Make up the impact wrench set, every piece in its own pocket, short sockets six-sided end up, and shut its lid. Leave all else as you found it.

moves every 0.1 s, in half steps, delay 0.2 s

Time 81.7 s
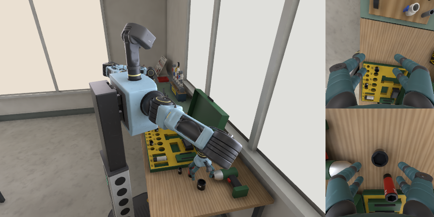C527 R547687421500600500402500482070t519457631i519543631m481543631r481457631e542590356 L475645585500600500595500532061t518539631i519461631m481461631r481539631e401581567

R495546487t500512500i500488500m500488500r500512500
R497536494t500512500i500488500m500488500r500512500
R498522496t500502499i500497499m500497499r500503499
Rt500507498i500488497m500488497r500512497
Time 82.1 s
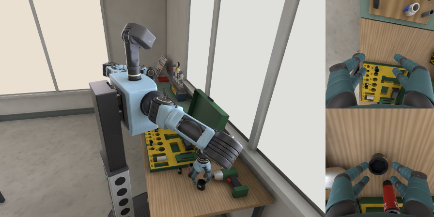C527 R547694419500600500402500482042t519472631i519529631m481529631r481471631e543592358 L475645585500600500595500532061t518539631i519461631m481461631r481539631e401581567

Rt500517494i500474491m500476491r500524491
Rt500524491i500465485m500467485r500533485
Ri500467486m500476489r500524489
R498500500t500526491i500464484m500485493r500515493
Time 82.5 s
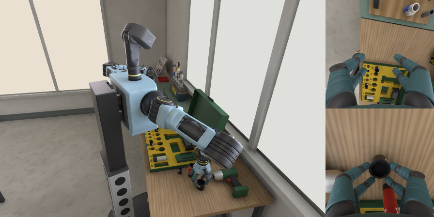C527 R547695419500600500402500482037t519473630i519527630m481508624r481492624e544593359 L475645585500600500595500532061t518539631i519461631m481461631r481539631e401581567

Rt500522493i500469488m500493498r500507498
Rt500515497i500478494m500501502r500499502
Rt500509499i500487497m500509504r500491504
hold
Rt500511498i500485497m500505502r500495502
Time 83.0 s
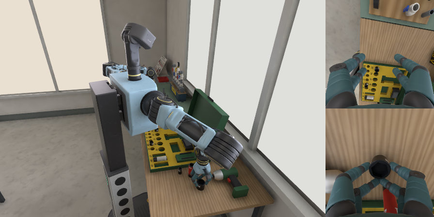C527 R547695419500600500402500482038t519473630i519527630m481508626r481492626e544593359 L475645585500600500595500532061t518539631i519461631m481461631r481539631e401581567

Rt500512497i500483496m500500501r500500501
Rt500514497i500481495m500497499r500503499
Rt500515496i500479494m500495498r500505498
Ri500478494m500495498r500505498
Ri500479494m500497499r500503499
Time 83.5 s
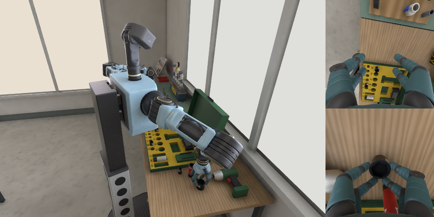C527 R547695419500600500402500482038t519474631i519527631m481511627r481489627e544593359 L475645585500600500595500532061t518539631i519461631m481461631r481539631e401581567

R498496500t500516496i500476493m500496499r500504499
R498474498t500524492i500465486m500487493r500513493
R498444500500500502500t500527490i500461482m500483490r500517490
R500412504498500502500t500524491i500464484m500488493r500512493
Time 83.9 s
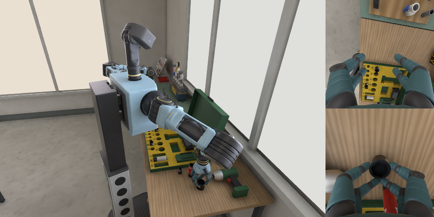C527 R547695419500600500402500482036t519475631i519527631m481506626r481494626e544593358 L475645585500600500595500532061t518539631i519461631m481461631r481539631e401581567

R498394518t500522492i500466485m500490494r500510494
R494386550493500505500t499523491i500464484m500488493r500511493
R486392585491496509500t499526490i500461481m500485491r500514491
R469412617493482511500
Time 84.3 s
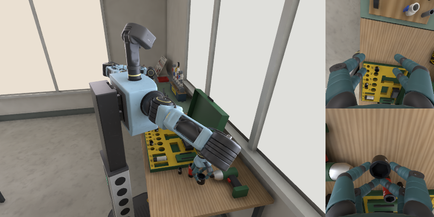C527 R547681421499600499402499482036t519475631i519527631m481506625r481495625e540589355 L475645585500600500595499532061t518539631i519461631m481461631r481539631e401581567

R448438635497466510500
R425462642507446509500
R407482642515432506500
R392496639522422504500e564526646
